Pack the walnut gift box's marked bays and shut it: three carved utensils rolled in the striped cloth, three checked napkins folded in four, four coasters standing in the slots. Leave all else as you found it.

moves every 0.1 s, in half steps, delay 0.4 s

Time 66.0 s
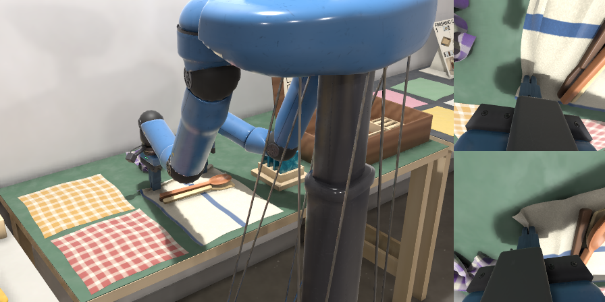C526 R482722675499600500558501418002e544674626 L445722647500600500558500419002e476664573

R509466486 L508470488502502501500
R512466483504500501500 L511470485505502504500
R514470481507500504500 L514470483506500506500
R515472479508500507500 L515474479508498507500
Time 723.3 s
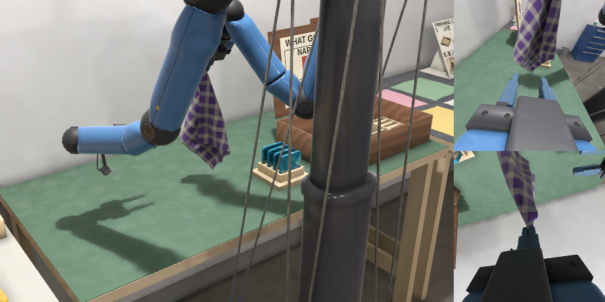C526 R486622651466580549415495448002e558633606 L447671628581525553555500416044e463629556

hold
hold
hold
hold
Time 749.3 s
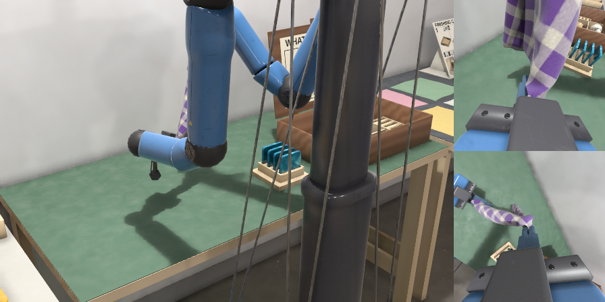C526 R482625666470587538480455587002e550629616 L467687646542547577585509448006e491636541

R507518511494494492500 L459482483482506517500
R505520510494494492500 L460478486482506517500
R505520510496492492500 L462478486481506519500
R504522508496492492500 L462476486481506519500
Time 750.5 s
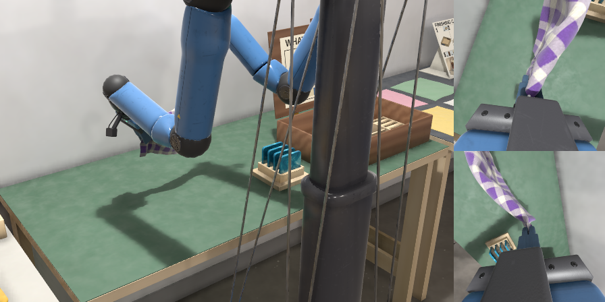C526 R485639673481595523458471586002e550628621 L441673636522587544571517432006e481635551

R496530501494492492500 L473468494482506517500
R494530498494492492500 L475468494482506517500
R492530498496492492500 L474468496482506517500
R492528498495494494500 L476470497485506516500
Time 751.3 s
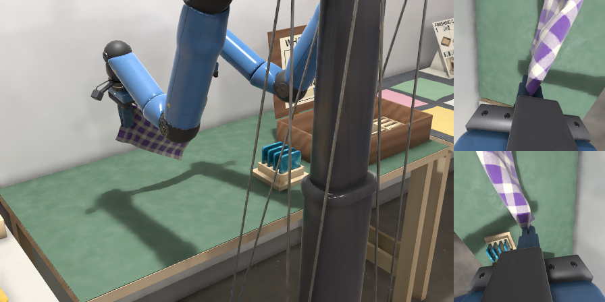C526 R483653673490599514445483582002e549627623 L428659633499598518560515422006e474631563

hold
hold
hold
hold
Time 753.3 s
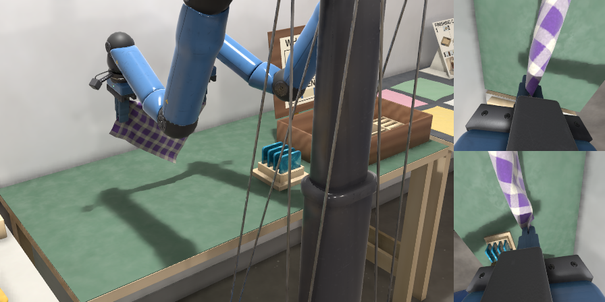C526 R482656673493599511443486581002e548626623 L426656633492599511557514419006e473629566

hold
hold
hold
hold
hold
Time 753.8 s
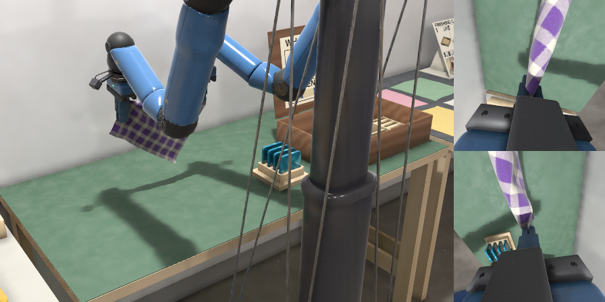C526 R482656673493599511443486581002e548626623 L426656633492599511557514419006e473629566

hold
hold
hold
hold
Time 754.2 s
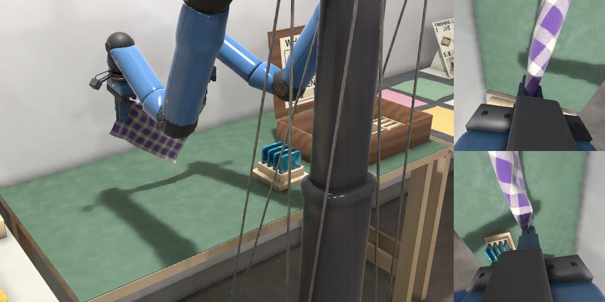C526 R482656673493599511443486581002e548626623 L426656633492599511557514419006e473629566

hold
hold
hold
hold
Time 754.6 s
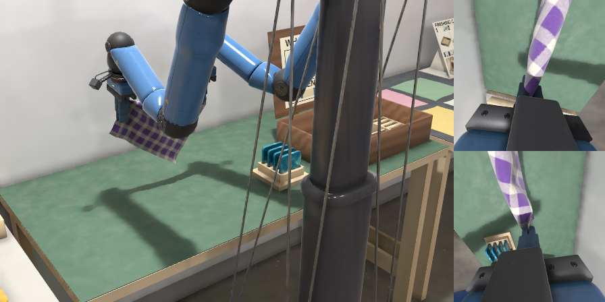C526 R482656673493599511443486581002e548626623 L426656633492599511557514419006e473629566

hold
hold
hold
hold
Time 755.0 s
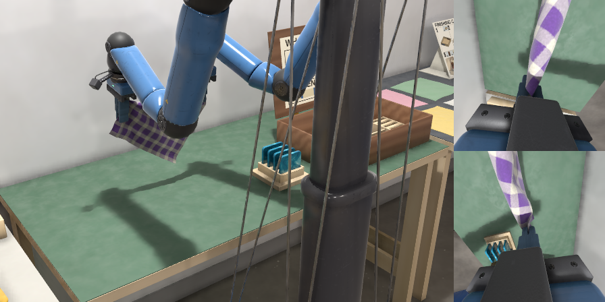C526 R482656673493599511443486581002e548626623 L426656633492599511557514419006e473629566

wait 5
R499504502 L497504501
R496512505 L494512505
R495524511 L491524510
R493534517 L488534513
R492542519 L486542512
R495548515501500503500 L489548509
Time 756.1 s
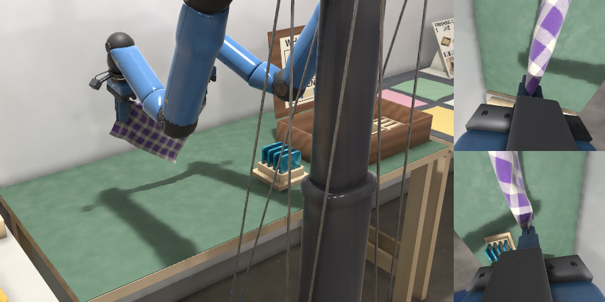C526 R482656673493599511443487581002e548626623 L425656633492599511557514419006e473629566

R501550503503500503500 L498550499503500503500
R510550488505500504500 L508550488507500504500
R515548479507500504500 L515548479509500505500
R518544474508500507500 L518546474508500507500
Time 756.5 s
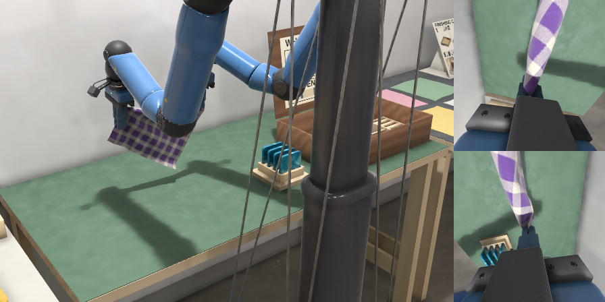C526 R481664676493599511443487581002e547626624 L423664635492599511557513419006e472629567

R520544470510500507500 L520544470508500507500
R521544471510500507500 L521542471508500507500
R521542473508500507500 L521542473508500507500
R521542471508500507500 L521542473508500507500
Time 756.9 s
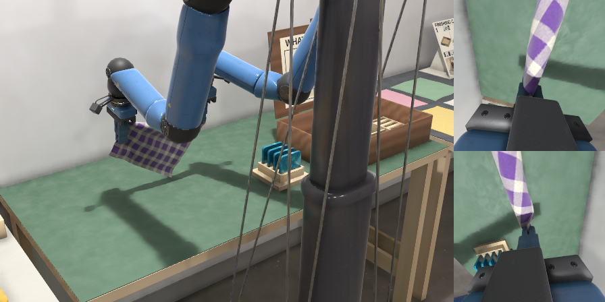C526 R482675675491599514443483581002e552629621 L424675634490598515557518420006e476631561

R522540469508500507500 L522540469510500507500
R523538467510498507500 L523538467510502507500
R523536467510500507500 L525536466510500507500
R525538466510500507500 L525536466510500507500
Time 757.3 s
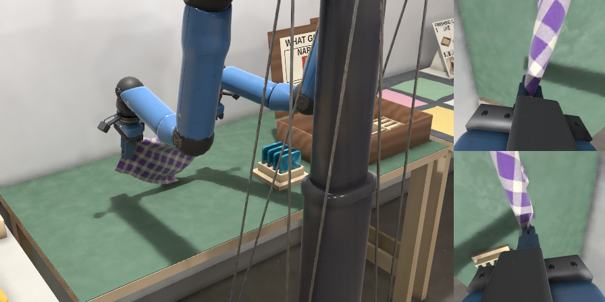C526 R486685669485597521445474579002e562633612 L428685628485597521556526421006e484635551

R525536468510500507500 L523536467510500507500
R525536468510500507500 L523536467510500507500
R525536468510500507500 L525536468512500508500
R525536466510500507500 L525536466512500508500
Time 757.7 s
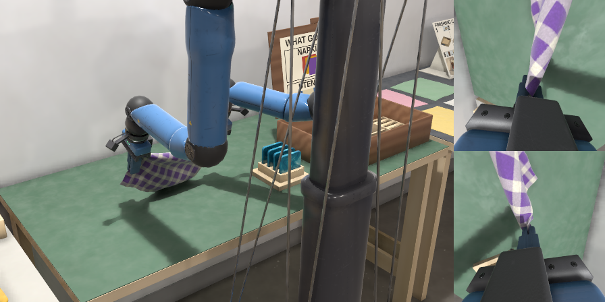C526 R491694662480594528446465577002e572636605 L433693621480594528554534423006e492637540

R526532464510500507500 L526534464510500507500
R526530462512500508500 L526530462510500507500
R526530462512500508500 L526530462512500510500
R528530465510498509500 L526530462512500510500
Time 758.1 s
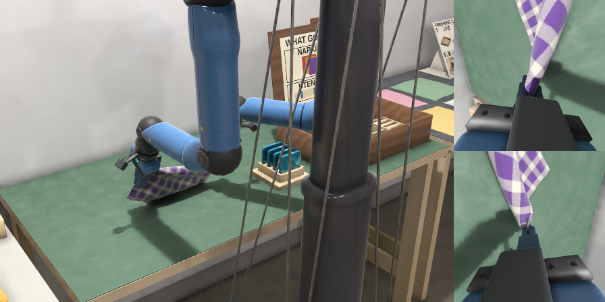C526 R497702655475590536448457574002e582637599 L438702613475590536552544427006e500636529

R528528463510498509500 L526528462510500507500
R529526461510500507500 L528524463510500507500
R529522459509500505500 L529522459508500507500
R529518459507500504500 L530518457507500504500
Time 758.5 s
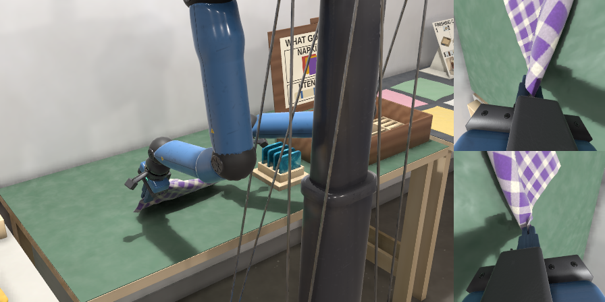C526 R502709646470585544451447569002e592636596 L444709605470585543549553431006e507634519

R526514462505500506500 L528514463507500504500
R525514468503500503500 L525512468505500504500
R517510478504500501500 L518508476
R510506486 L510506486502500501500
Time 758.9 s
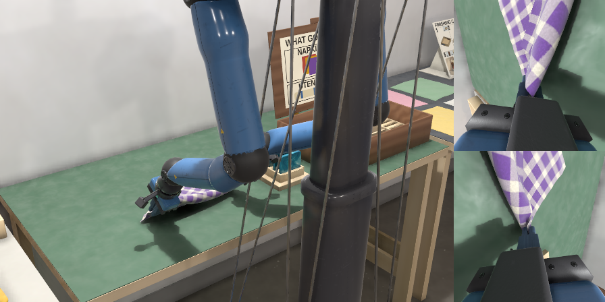C526 R509715638466580550454440565002e601635596 L450715596465580549546560435006e513631511

L504502495
hold
hold
L500500500
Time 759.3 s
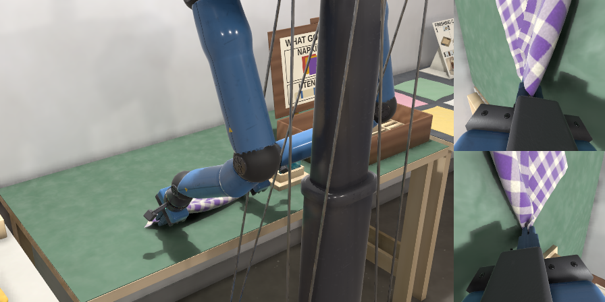C526 R514717631464577553455436563002e605634599 L455717589463577552544564437006e518628506

hold
hold
hold
hold
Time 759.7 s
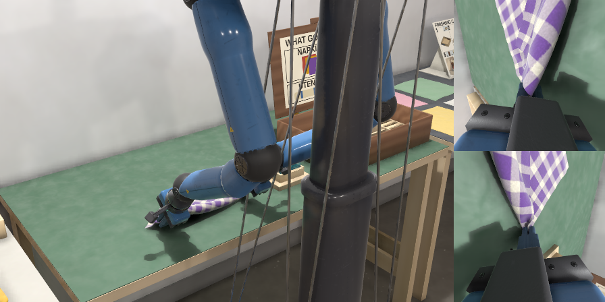C526 R514718630464577553455436563002e605634599 L456718588463577552544564437006e518628506

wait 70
L500500500500500500514
L501498498
L501496498
L501496498
L503496497
L504494495
L506490494
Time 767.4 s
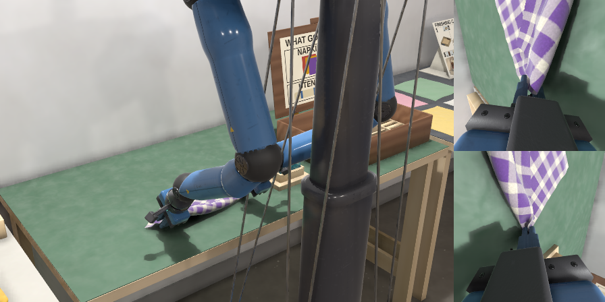C526 R514718630464577553455436563002e605634599 L456717588463577552544564437019e519627506

L507486492
L508482488
L509480486
L510480488
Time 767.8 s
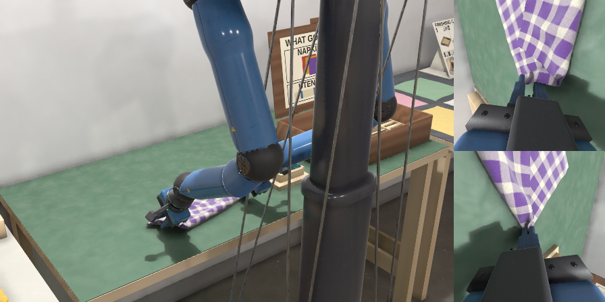C526 R514718630464577553455436563002e605634599 L456716587463577552544564437020e519627505

L507480492500500500503
L507474492
L508466494500502500507
L506466508492508500500
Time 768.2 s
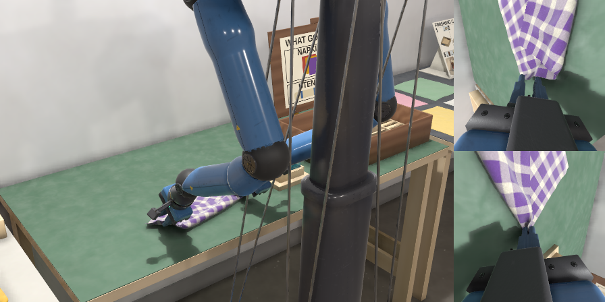C526 R514718630464577553455436563002e605634599 L458712585463577552545564437020e522625502

L501472525482516499504
L494478540478520497500
L489484549478520497504
R500500500 L488484553476520497500
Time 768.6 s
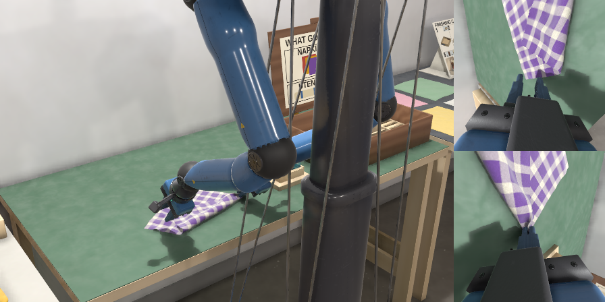C526 R514718630464577553455436563002e605634599 L460706583464578552544563436027e525622498

L489484551476522497504
L489484551476522497500
L490486551476520497503
L493488550478522497500
